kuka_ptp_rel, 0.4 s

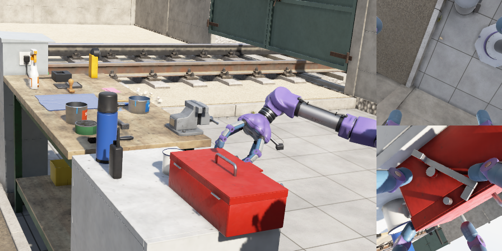R joints 34 51 58 106 -88 -38, 718 -631 113, 63 38 -68, 51 45 73, 109, tips 0 -64 179, 68 -2 179, 0 64 179, -65 0 179. L joints 38 126 131 -79 102 -86, 344 362 446, 29 -3 -96, 7 -100 5, 195, tips 0 110 179, 110 0 179, 0 -110 179, -110 0 179. Camera 900 1217 733, -2 -96 -27, -100 0 7

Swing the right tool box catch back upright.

R: PTP_REL {A1 8.77, A2 -2.24, A3 -10.29, A4 1.01, A5 -8.84, A6 -0.05}
R: GRIP(91.5)
R: SET_thumb({thumb_x 0.0, thumb_y 6.5, thumb_z -1.9})
R: SET_index({index_x -5.3, index_y -0.2, index_z -1.7})
R: SET_middle({middle_x 0.0, middle_y -8.8, middle_z -1.9})
R: SET_ring({ring_x 8.0, ring_y -0.2, ring_z -1.8})
L: PTP_REL {A1 0.18, A2 -0.18, A3 0.06, A4 -0.18, A5 0.24, A6 0.02}
